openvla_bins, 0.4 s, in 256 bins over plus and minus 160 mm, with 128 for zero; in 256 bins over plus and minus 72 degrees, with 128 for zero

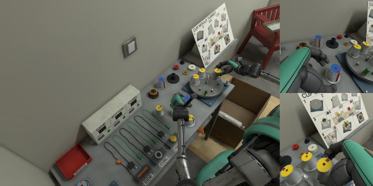R 477 -133 1166, -63 37 69, 20 -78 60, 36, tips 15 20 124, 24 70 125, 7 72 125, -10 42 56, -22 42 51. L 253 44 1046, 64 8 76, 58 60 -55, 54, tips 15 -12 124, 24 -81 125, 7 -82 125, -10 -41 66, -21 -39 59. Base. Camera 1000, -10 -62 -78

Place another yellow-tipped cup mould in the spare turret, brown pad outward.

125 117 146 129 134 136 56 128 128 128 128 128 128 128 128 128 128 128 128 128 128 128 128 128 129 128 128 128 145 128 128 128 128 128 128 128 128 128 128 128 128 128 128 128 128 128 128
